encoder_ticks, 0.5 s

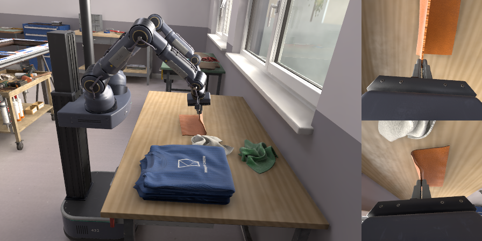R joints 3 43 -3 86 18 44 73, 568 -146 938, 15 50 -85, -99 6 -14, 3. L joints -16 48 -13 82 -4 44 -82, 580 119 926, 15 -15 -98, -99 1 -15, 3. Torso joints 541. Base. Camera 425 -1348 1421, 4 91 -41, 100 -1 7
2080,2533,2017,3026,2252,2554,2877,3,1867,2592,1898,2984,2002,2545,1110,3,541,0,0,2048

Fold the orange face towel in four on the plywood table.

2143,2471,2086,3243,2303,2299,2758,0,1826,2534,1863,3196,1967,2290,1144,5,541,0,0,2048
